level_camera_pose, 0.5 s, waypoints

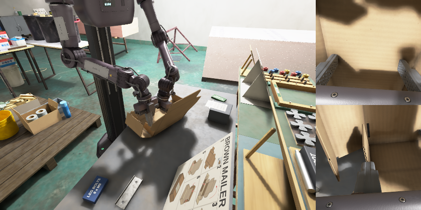R -36 514 597, 19 96 -21, 75 0 66, 0. L 7 589 732, -17 97 -15, 66 0 -75, 100. Base. Camera 605, 0 56 83, 100 0 0
R491629399519596479575500566000 L502647433483597485566500425100 B500500500

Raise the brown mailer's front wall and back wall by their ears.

R487631404520596478575500566000 L502639434486598483566496425100
